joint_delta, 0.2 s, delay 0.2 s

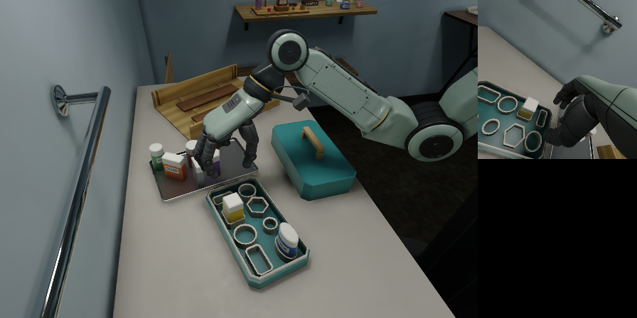R joints 20 24 98 19 -89 -21, 681 -119 117, 0 7 -100, 99 14 1, 59, tips 20 17 148, 31 95 150, 8 95 150, -13 48 79. Torso joints 634. Base. Camera 739 336 553, -13 -73 -67, -99 17 0

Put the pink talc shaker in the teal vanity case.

R544583365480558475501t500500500i500500500m500499500r500500500 B500500500
